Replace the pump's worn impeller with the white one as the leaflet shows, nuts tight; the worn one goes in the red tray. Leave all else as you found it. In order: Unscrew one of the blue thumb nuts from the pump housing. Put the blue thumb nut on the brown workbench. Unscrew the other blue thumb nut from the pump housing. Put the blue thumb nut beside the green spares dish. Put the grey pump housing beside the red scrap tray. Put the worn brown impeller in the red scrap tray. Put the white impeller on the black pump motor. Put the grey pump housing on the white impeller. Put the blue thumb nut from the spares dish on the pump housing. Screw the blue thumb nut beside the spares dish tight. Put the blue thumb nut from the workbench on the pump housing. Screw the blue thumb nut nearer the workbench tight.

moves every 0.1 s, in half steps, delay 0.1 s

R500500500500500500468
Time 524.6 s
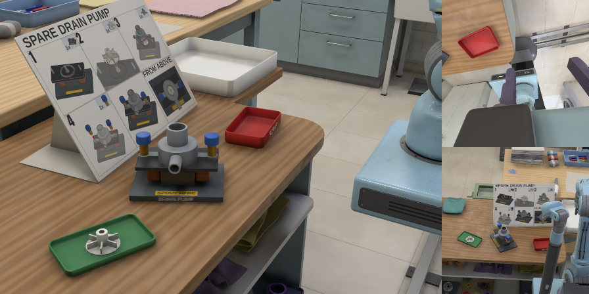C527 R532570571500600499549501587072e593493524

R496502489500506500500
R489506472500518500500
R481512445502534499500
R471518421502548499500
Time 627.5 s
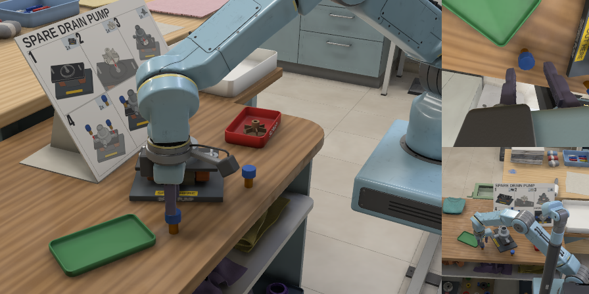C527 R481624433500600500503500600040e545535468

R501524508
R500512506
R501506502
hold
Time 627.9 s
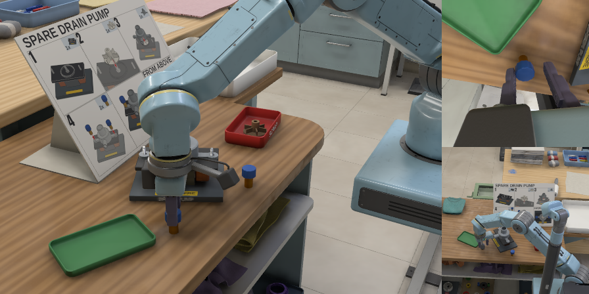C527 R481628434500600500503500600040e544537468

R500500500500500500460
R500500500
hold
hold
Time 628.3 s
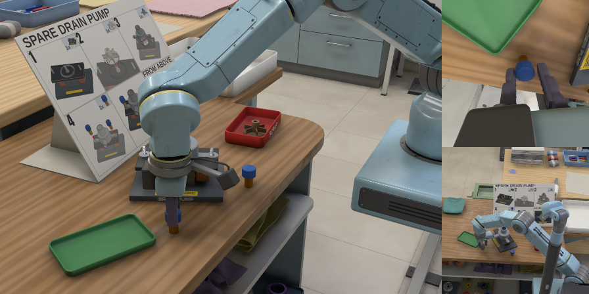C527 R481628434500600500503500600027e544537468

hold
hold
hold
hold
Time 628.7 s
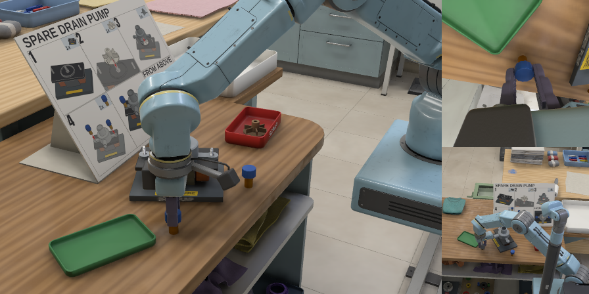C527 R481628434500600500503500600025e544537468

R499482503500494500500
R497462509500482500500
R490450528500452500500
R485452545499422498500
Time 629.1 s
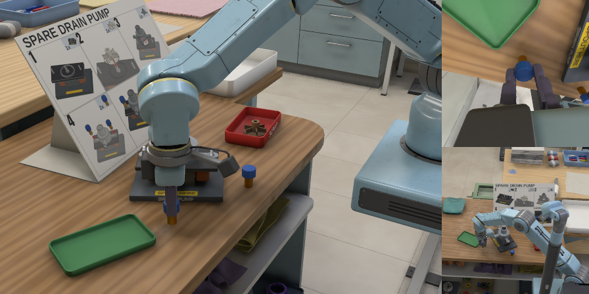C527 R481623436500600500492500600025e544535470

R481458554499408498500
R484464555500404500500
R483470554500404500500
R481474554502406499500
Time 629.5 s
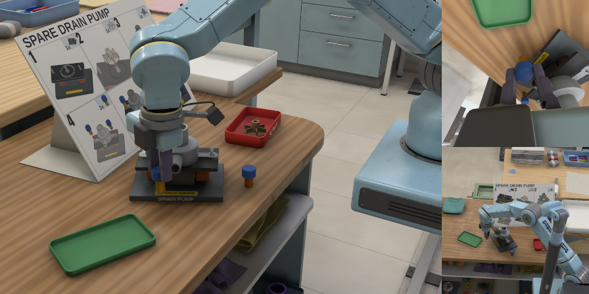C527 R477614448500600499430501571025e542530482

R481478554500406500500
R483480552500408500500
R483482552500408500500
R483484552502408499500
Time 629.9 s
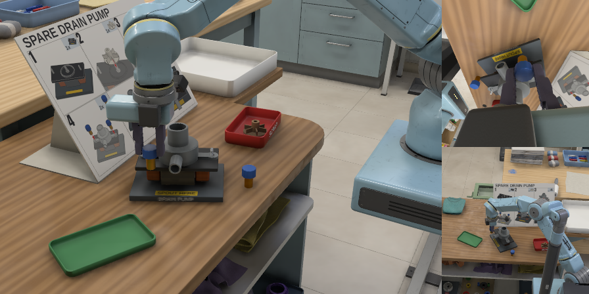C527 R473609460500600500400500507025e540528494

R483486554502408499500
R483490552499408498500
R483492552499408498500
R484496543500424500500
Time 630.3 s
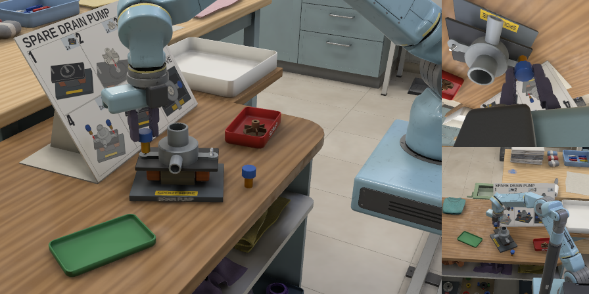C527 R469606471500600500419500441025e538528505

R489502533500444500500
R493504519500470500500
R497502505500488500500
hold
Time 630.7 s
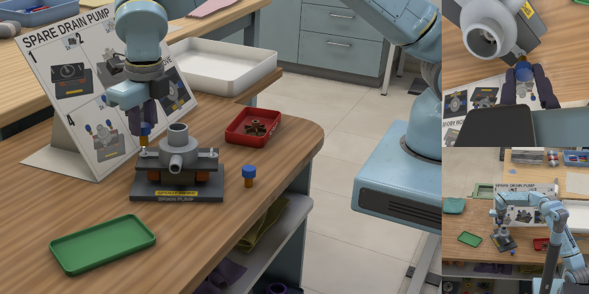C527 R467607477500600500445500416025e536530512

hold
R501508504
R500516506
R500522506
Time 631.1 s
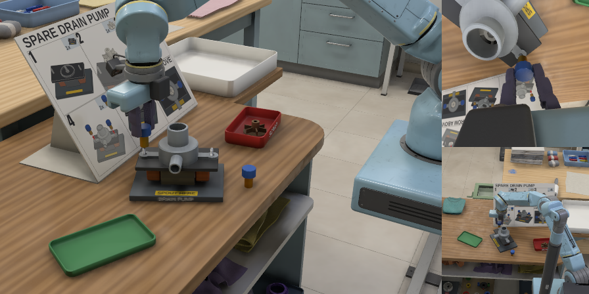C527 R467608478500600500446500416025e536530512

R501522502
R502514499
hold
hold
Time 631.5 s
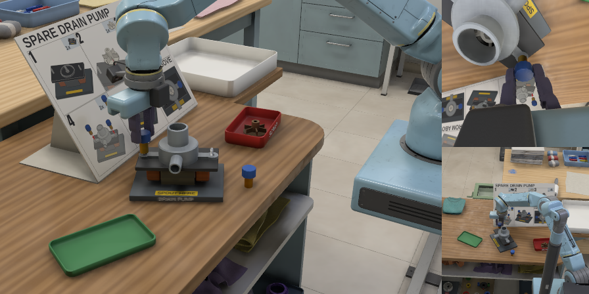C527 R467611478499600500445500416025e535531512

R505504496499544498500
R508504493499588498500
R508504491500604500500
R505504490500606500500
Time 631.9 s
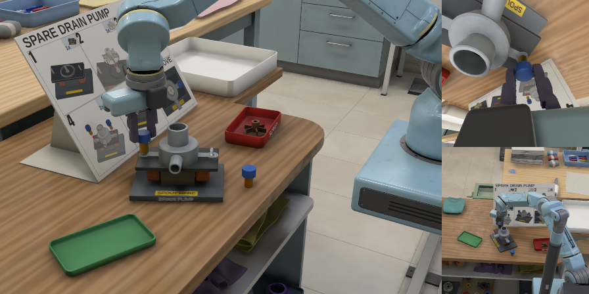C527 R468611478500600500422500438025e536530510

R503504489500606500500
R500504487500604500500
R498504488498606501500
R496504489498606501500
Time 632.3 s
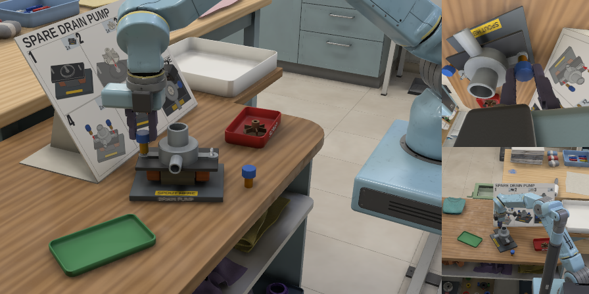C527 R468611475501600500403500522025e538529503

R493504490500608500500
R491504490501606502500
R489504493501604502500
R488504495501606502500
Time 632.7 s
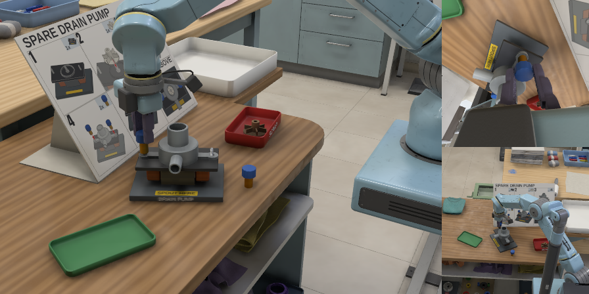C527 R467611473501600499448501586025e539529496

R487504498501606502500
R485504500501608502500
R486504502501606502500
R487504504501606502500
